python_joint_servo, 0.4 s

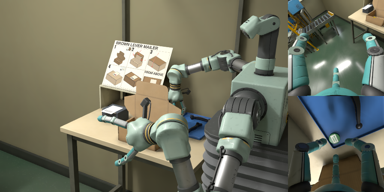R joints 91 54 -112 73 -109 83 58, 542 -453 946, 1 -3 -100, -45 89 -4, 55, tips 0 -36 146, 31 17 146, -31 17 146. L joints -4 49 67 131 -120 112 -124, 349 442 1232, 85 -36 -38, -33 -93 13, 142, tips 0 82 147, 71 -41 147, -71 -41 147. Torso joints 457. Base. Camera -164 1285 1703, 43 -84 -33, -89 -46 1
right.servo_j([1.590, 0.943, -1.956, 1.276, -1.901, 1.444, 1.016])
right.gripper.move(0.055)
right.move_thumb(0.000, -0.036, 0.146)
right.move_index(0.031, 0.017, 0.146)
right.move_middle(-0.031, 0.017, 0.146)
left.servo_j([-0.074, 0.863, 1.172, 2.293, -2.093, 1.949, -2.156])
left.gripper.move(0.142)
left.move_thumb(0.000, 0.082, 0.147)
left.move_index(0.071, -0.041, 0.147)
left.move_middle(-0.071, -0.041, 0.147)
torso.move(0.457)
base.move(0.000, 0.000, 0.000)

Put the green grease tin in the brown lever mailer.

right.servo_j([1.527, 0.919, -1.926, 1.186, -1.847, 1.417, 1.029])
right.move_index(0.030, 0.017, 0.146)
left.servo_j([-0.074, 0.863, 1.174, 2.293, -2.092, 1.950, -2.157])
